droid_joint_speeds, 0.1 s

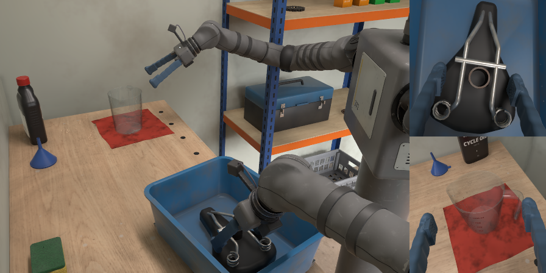R joints 52 56 -37 95 -133 63 -10, 722 -357 196, 79 28 -54, 34 -94 0, 124. L joints 41 85 -51 136 -115 66 -22, 403 267 65, 30 -41 -87, -81 -59 0, 90. Camera 419 888 642, 8 -88 -48, -100 -9 0

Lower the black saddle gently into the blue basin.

[0.00, 0.00, 0.00, 0.00, 0.00, 0.00, 0.00, 0.00, 0.02, 0.07, 0.03, 0.03, 0.08, 0.00, -0.02, 0.27]
